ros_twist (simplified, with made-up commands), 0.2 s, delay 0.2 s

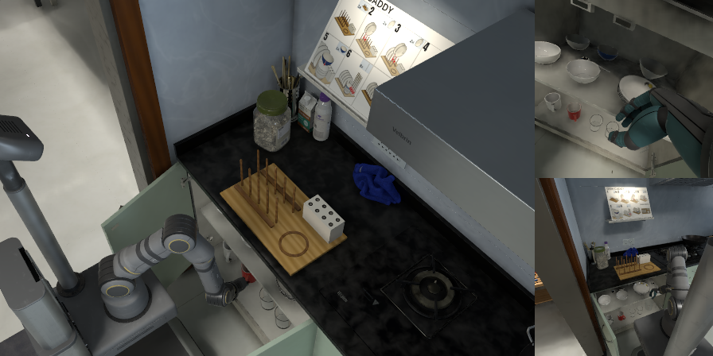R 393 -92 625, -2 41 -91, 99 -11 -7, 18, tips 13 24 105, 18 54 105, 3 54 105. Base. Camera -67 -889 2323, 39 51 -77, 80 -60 0

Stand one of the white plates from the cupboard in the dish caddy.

twist: {linear: {x: 0.000, y: 0.000, z: 0.000}, angular: {x: 0.00, y: 0.00, z: 0.00}}
gripper: {position: 0.017}
thumb: {thumb_x: 0.000, thumb_y: 0.000, thumb_z: 0.000}
index: {index_x: 0.000, index_y: 0.000, index_z: 0.000}
middle: {middle_x: 0.000, middle_y: 0.000, middle_z: 0.000}
cmd_vel: {linear: {x: 0.140, y: -0.005}, angular: {z: 0.00}}
